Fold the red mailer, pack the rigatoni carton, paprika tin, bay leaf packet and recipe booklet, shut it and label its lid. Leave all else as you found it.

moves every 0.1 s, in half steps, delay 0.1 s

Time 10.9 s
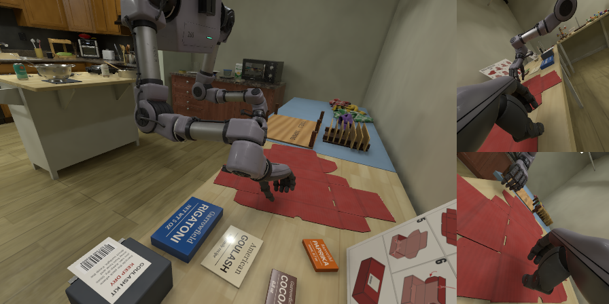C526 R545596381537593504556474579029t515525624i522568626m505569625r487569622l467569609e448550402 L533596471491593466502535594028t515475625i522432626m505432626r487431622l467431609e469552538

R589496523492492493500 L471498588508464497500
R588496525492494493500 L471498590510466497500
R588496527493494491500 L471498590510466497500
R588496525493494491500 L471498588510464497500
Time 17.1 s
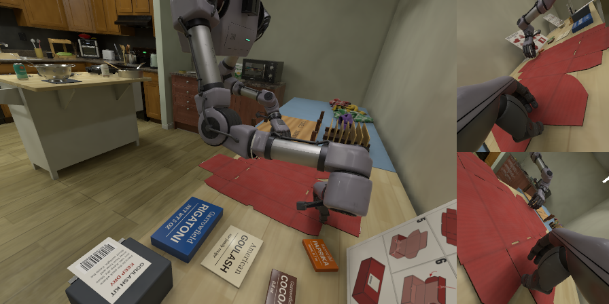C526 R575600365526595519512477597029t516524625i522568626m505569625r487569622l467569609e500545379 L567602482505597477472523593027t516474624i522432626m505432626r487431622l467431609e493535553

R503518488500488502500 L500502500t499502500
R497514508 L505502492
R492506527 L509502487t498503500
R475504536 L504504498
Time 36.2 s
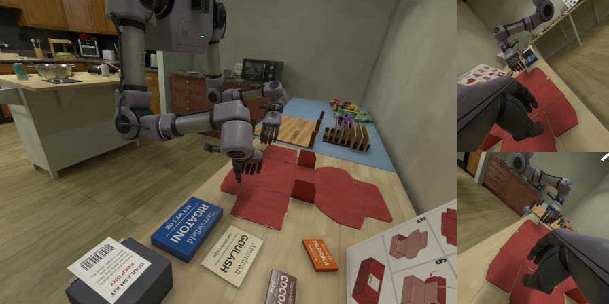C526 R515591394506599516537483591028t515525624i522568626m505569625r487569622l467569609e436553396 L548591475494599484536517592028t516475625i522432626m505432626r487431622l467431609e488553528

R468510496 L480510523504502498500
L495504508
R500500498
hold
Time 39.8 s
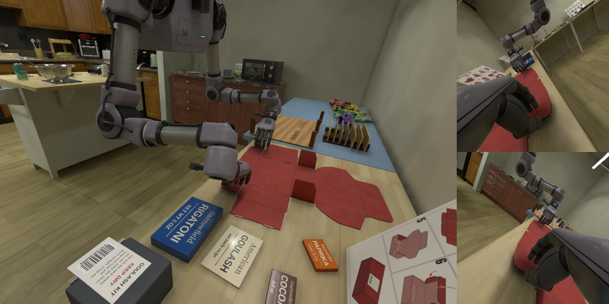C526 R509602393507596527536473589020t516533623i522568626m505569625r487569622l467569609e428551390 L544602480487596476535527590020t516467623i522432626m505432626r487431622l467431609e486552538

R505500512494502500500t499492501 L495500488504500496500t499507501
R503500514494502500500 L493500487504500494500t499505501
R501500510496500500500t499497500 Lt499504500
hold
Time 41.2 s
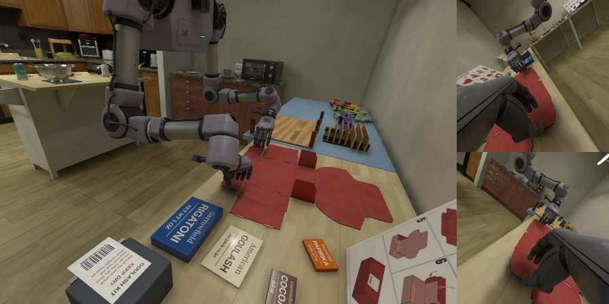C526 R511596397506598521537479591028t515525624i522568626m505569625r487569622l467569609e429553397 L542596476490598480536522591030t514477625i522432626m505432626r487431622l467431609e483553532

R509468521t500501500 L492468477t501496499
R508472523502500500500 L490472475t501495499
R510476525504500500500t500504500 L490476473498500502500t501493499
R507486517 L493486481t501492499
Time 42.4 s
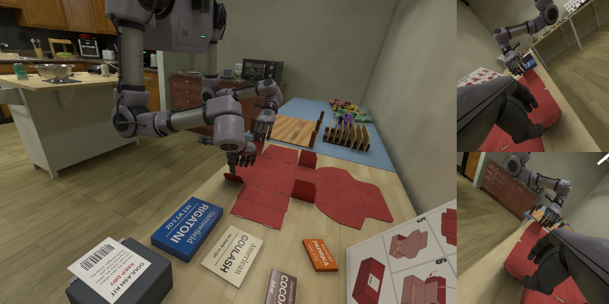C526 R513588402506598521537479590031t515523625i522568626m505569625r487569622l467569609e432554402 L541588471491598481536521591031t515478625i522432626m505432626r487431622l467431609e481554526

R510492527t500511498 L486492471
R512494533 L485494465496500502500
R511498535 L485500465t501488498
R511502537 L483506465
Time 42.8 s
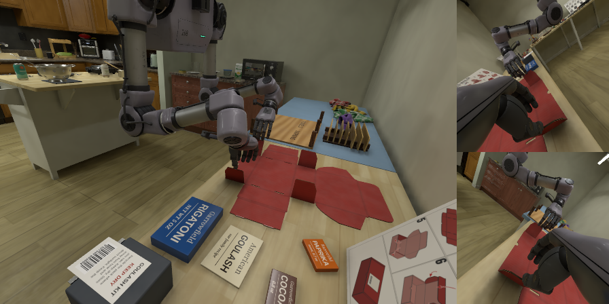C526 R515585407506598520537479590022t516531623i522568626m505569625r487569622l467569609e436555411 L539584465491598481536521591020t516467623i522432626m505432626r487431622l467431609e478555517

R511504537t499499501 L482506467t499501501
R510504531t499495502 L484504471t499507502
R505504518t499493502 Lt499509502
Rt500491502 Lt500510502
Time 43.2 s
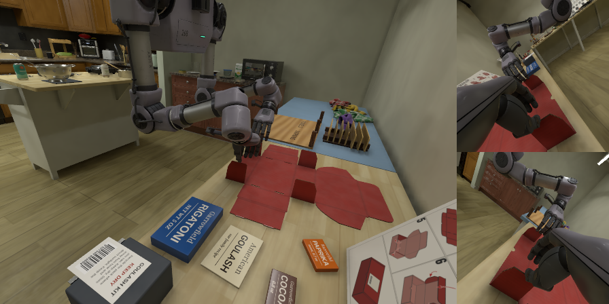C526 R518584413506598521537478590018t515535622i522568626m505569625r487569622l467569609e440554418 L536585460490597480536523591016t516463622i522432626m505432626r487431622l467431609e476554510

Rt500490502 Lt500511502
Rt500490502 Lt500512502
Rt499489502 Lt499513502
Rt499489502 Lt499513502
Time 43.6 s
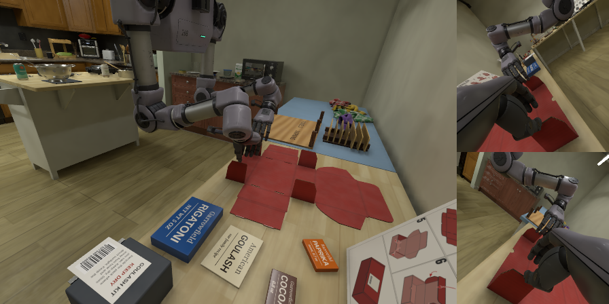C526 R518584414507597521537478590022t516531623i522568626m505569625r487569622l467569609e440554419 L536584459490597479536523591021t516468623i522432626m505432626r487431622l467431609e475554508

R496502496t499488502 L500502506t499513503
R491488485502500500500t499488502 L503488518t499513503
R483482465504500498500t499489501 L511484537498500502500t499513502
R474496440506500496500t500498500 L524496560492500503500t499503500
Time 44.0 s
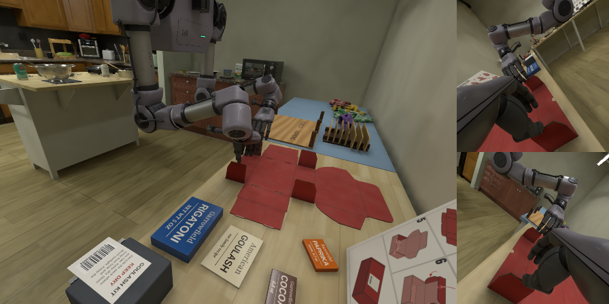C526 R517583413506597521537478590031t515522625i522568626m505569625r487569622l467569609e439554417 L536583460490597480536522591031t515478625i522432626m505432626r487431622l467431609e476554510

R469516424510500495500t500505499 L531516576490500505500t500495499
R471536428512500495500t500506499 L529536574488500505500t500493499
R474542440512500495500 L524542560488500505500t500494500
R485532463t500502500 L515530535t500497500
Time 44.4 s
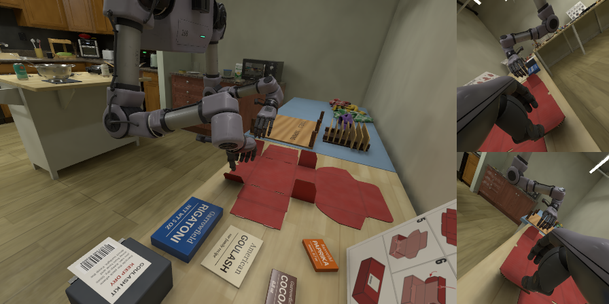C526 R512585400509596527536471589031t515523624i522568626m505569625r487569622l467569609e428552393 L541585473488596474535529589031t515478625i522432626m505432626r487431622l467431609e484552536

R493516481504500498500 L509516517
hold
L500502502
hold
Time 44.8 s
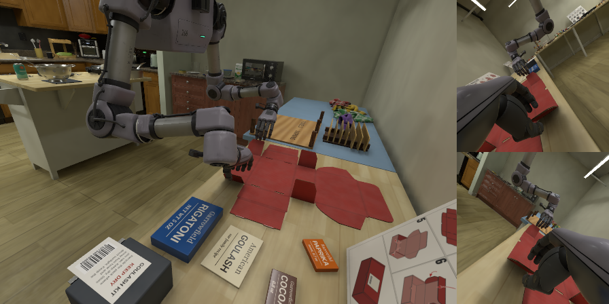C526 R510589395510594531536467588029t515525624i522568626m505569625r487569622l467569609e424549386 L543589478486595471535532588028t515475625i522432626m505432626r487431622l467431609e487550542

hold
hold
R509514521488500501500 L491514479508500495500
R517524541482500503500 L483524459515500489500
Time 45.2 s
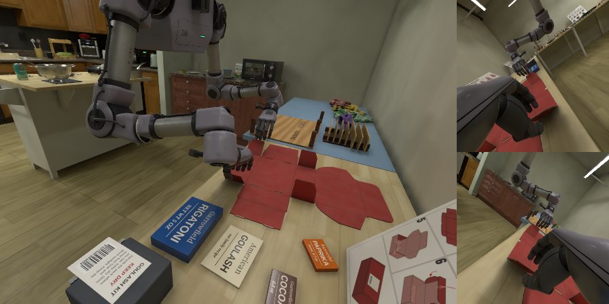C526 R510589395510594531536467588029t515525624i522568626m505569625r487569622l467569609e424549386 L543589478486595471535532588028t515475625i522432626m505432626r487431622l467431609e487550543

R518506553492500501500 L478506448506500494500
R520484554506500496500 L478484446492500501500
R524482558521500491500 L478482442479500509500
R527494568529500488500 L473494434471500512500
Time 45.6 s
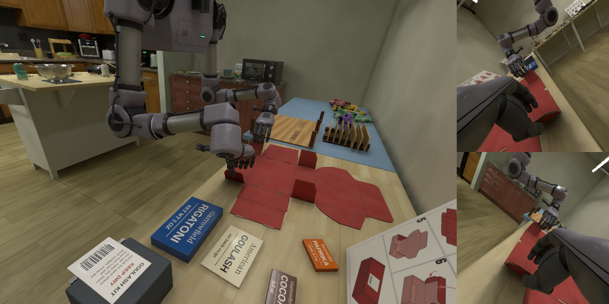C526 R513590404511596526536472589029t515525624i522568626m505569625r487569622l467569609e430553401 L539590469490596474536528589028t515475625i522432626m505432626r487431622l467431609e481554528

R529512570525500490500t500501500 L469512428473500510500
R529528570519500493500 L471526430481500509500
R524546560510500497500 L476546442
R517554543 L483554455496500502500t501498499
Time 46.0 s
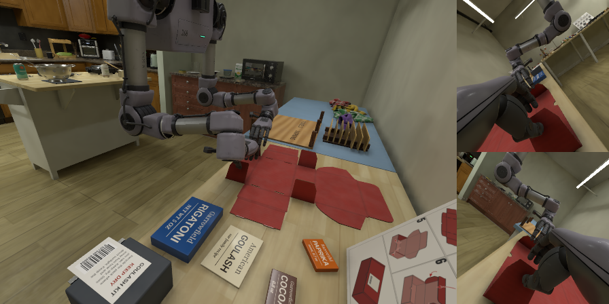C526 R519591419516589542533455583029t515524625i522568626m505569625r487569622l467569609e434554411 L533592454483589458533545583029t515476625i522432626m505432626r487431622l467431609e477555519

R508540525t501502500 L488542473
R503518508
R500506502
L498506500
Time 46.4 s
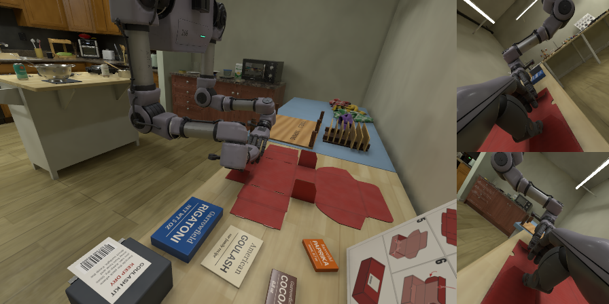C526 R522598425517588544533453582027t516527624i522568626m505569625r487569622l467569609e438554417 L531599448482588456533547582025t516472623i522432626m505432626r487431622l467431609e476554512

Rt499498500 Lt499503501
hold
R498498502 L498496500t498505502
R498460502t499498500 L498460500
R498418500t499498500 L500418500t499505501
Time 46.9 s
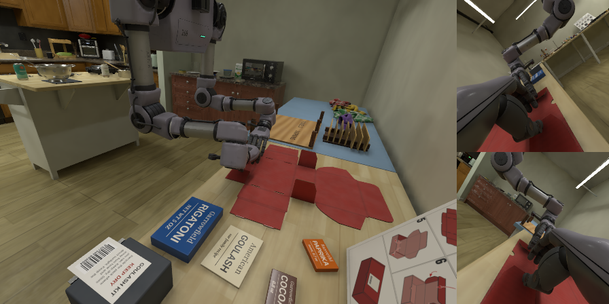C526 R522598425517589543533454582027t515526624i522568626m505569625r487569622l467569609e438554417 L531598448482588457533547582025t516472624i522432626m505432626r487431622l467431609e476554512

R498400498498502498500 L506400500500500500500
R494410496494502494500 L516408501504500500500t500500499m500499500
R487440489489504487500 L540440503508500499500t500498500
R479472482481508481500i500501500r500501500l500501500 L562470505512500499500i500499500r500499500l500499500
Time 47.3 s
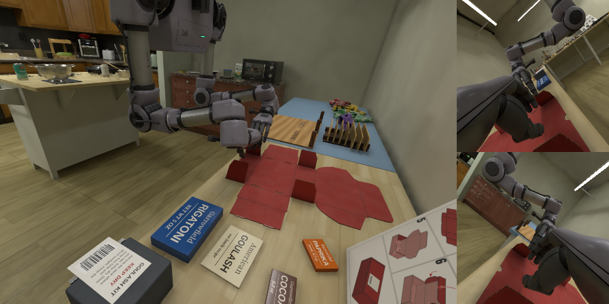C526 R521581425519589541533454583029t515524624i522568626m505569625r487569622l467569609e436554419 L532581448483589457533546582030t515477625i522432626m505432626r487431622l467431609e475554511

R473494480476510478500 L574492505514502501500
R471500480474510476500m500501500 L578498506516502499500
R470502478474512474500 L582500506518500499500
R470504476472512474500 L582500506518500497500t500501500
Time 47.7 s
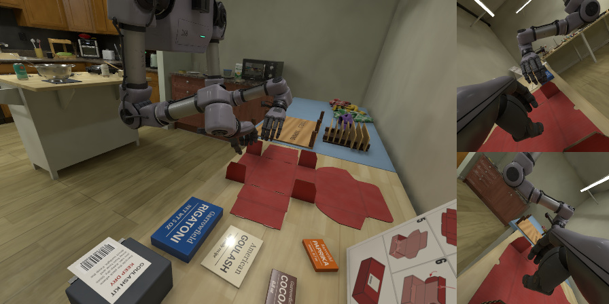C526 R517578420535590526532463587030t515524624i522569626m505569625r487570622l467570609e426553422 L546578450483592466534538586029t515475625i522431626m505431626r487431622l467430609e490554509

R472504476472510476500 L580500506516500497500
R474504478472510476500l500501500 L582500506516500497500
R474504478474510476500 L580500504516500499500m500499500r500499500l500499500
R472506478474512476500 L580500500518502499500
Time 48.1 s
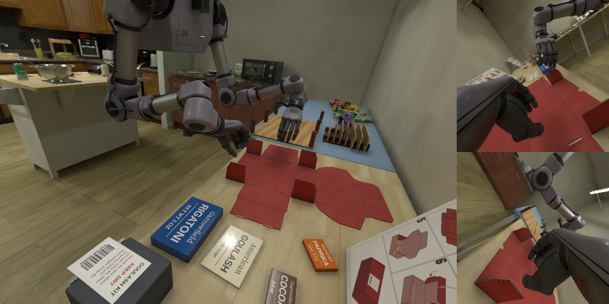C526 R512578414554584502534476591030t515524624i522569626m505570625r487570622l467571609e409547429 L565578451483596479534526590030t515476625i522431626m505431626r487430622l467430609e511548504

R477512482479510480500 L585504492520502499500
R485518489485506485500 L588508478520502501500
R494522494491502491500 L585512468520504503500
R496524496 L577514462518504505500
